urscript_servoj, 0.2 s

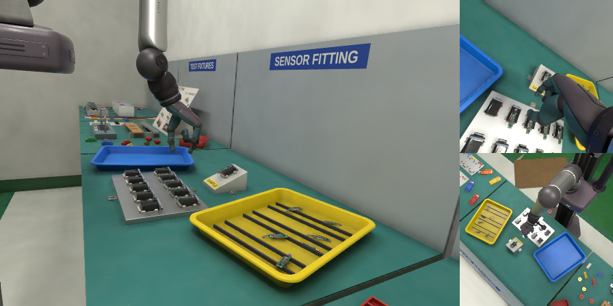R joints -12 58 -19 128 -22 -37 34, 417 -16 912, -12 7 -99, 99 -10 -12, 21, tips 15 22 124, 15 72 126, 6 43 74, -10 40 66, -21 39 60. Torso joints 863. Base. Camera 162 -777 1096, 46 86 -23, 89 -46 7
servoj([-0.2083, 1.0036, -0.3313, 2.2372, -0.3760, -0.6488, 0.5918])
rq_move(200)
set_thumb([0.015, 0.022, 0.124])
set_index([0.015, 0.072, 0.126])
set_middle([0.006, 0.043, 0.074])
set_ring([-0.010, 0.040, 0.066])
set_little([-0.021, 0.039, 0.060])
set_torso([0.863])
set_base([0.000, 0.000, 0.0000])

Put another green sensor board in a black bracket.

servoj([-0.2047, 1.0036, -0.3347, 2.2325, -0.3736, -0.6453, 0.5936])
rq_move(203)
set_thumb([0.015, 0.023, 0.124])
set_index([0.015, 0.070, 0.125])
set_middle([0.006, 0.044, 0.074])
set_little([-0.021, 0.039, 0.059])
set_base([0.000, 0.000, 0.0002])
